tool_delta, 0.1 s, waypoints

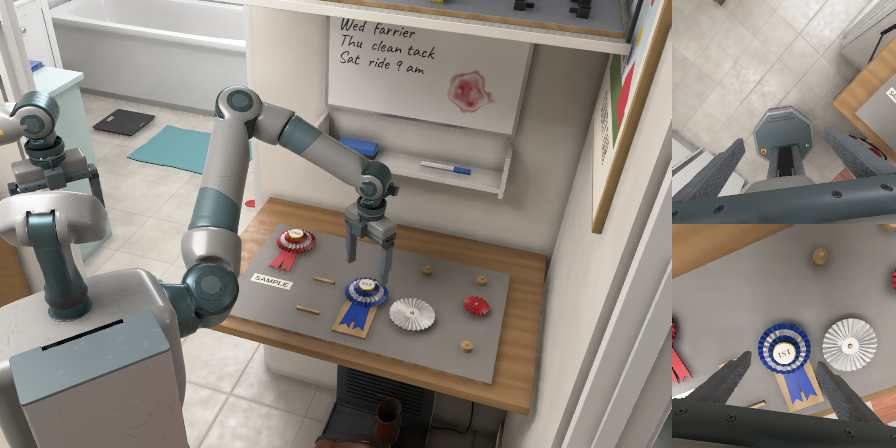R 102 1013 1219, 0 100 0, 66 0 -75, 104. L -536 789 1059, 0 100 0, 85 0 52, 128. Base. Camera 1118, 1 58 81, 100 -3 0

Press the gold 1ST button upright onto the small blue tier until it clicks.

R438501432500500499524 L500499500500500500500 B500500500
